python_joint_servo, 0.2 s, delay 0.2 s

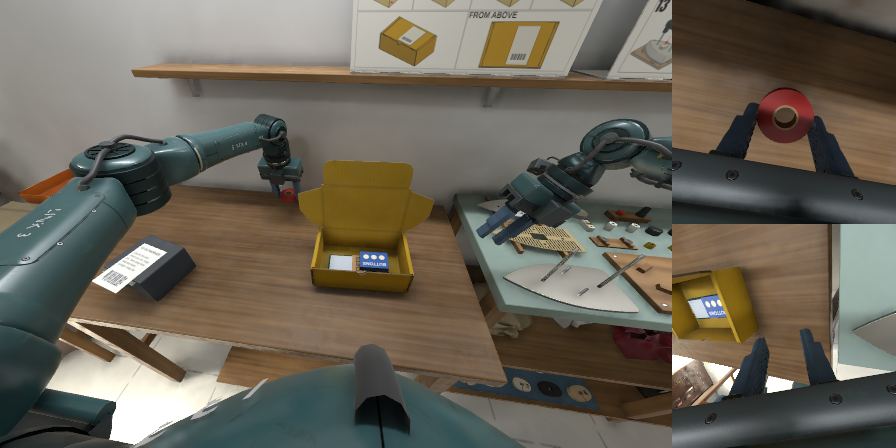R joints 106 60 -108 93 -59 75 -157, 477 -259 150, -3 42 -91, 7 -90 -42, 34. L joints 90 24 -97 47 -89 75 -156, 661 236 78, 17 -1 -98, 0 -100 1, 52. Torso joints 288. Base. Head 8 42. Camera 112 11 472, 74 10 -67, 14 -99 0
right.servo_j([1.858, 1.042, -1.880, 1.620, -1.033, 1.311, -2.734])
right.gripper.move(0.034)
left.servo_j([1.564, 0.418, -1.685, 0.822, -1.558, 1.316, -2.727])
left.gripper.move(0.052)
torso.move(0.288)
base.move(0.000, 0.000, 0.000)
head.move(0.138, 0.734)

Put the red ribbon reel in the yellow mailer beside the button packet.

right.servo_j([1.858, 1.042, -1.880, 1.621, -1.034, 1.311, -2.733])
left.servo_j([1.665, 0.661, -1.681, 1.221, -1.571, 1.395, -2.566])
left.gripper.move(0.042)
